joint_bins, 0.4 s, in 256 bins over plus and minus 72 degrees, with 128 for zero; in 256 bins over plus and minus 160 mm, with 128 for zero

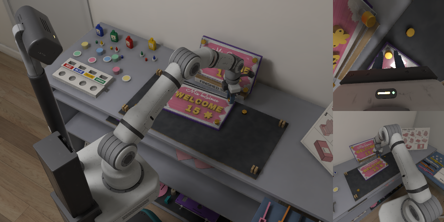R joints -6 58 71 0 51 -147, 727 66 53, 0 0 -100, -45 -89 0, 30. Torso joints 533. Base. Camera -318 -828 1487, 40 54 -74, 77 -63 -5

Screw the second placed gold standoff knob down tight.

128 128 128 128 128 122 0 128 128 128 128
